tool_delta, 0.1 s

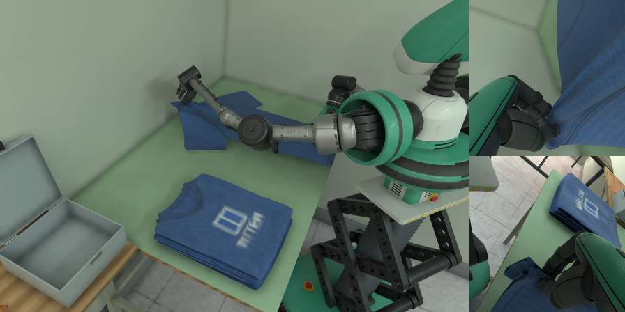R 370 664 898, 1 100 1, -50 1 -87, 1, tips 15 42 122, 16 59 125, 4 57 125, -13 54 122, -28 54 109. L -148 666 1143, -43 88 21, -37 4 -93, 1, tips 18 -38 125, 21 -56 126, 4 -51 127, -12 -47 122, -28 -49 109. Base. Camera 792, 5 63 77, 100 -8 0

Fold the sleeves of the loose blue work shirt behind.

R501495484499500501499t506532482i504480492m501490496r501499500l500500500 L493494487500499499499t499480492i499513495m500508496r500500500l500500500 B500500500
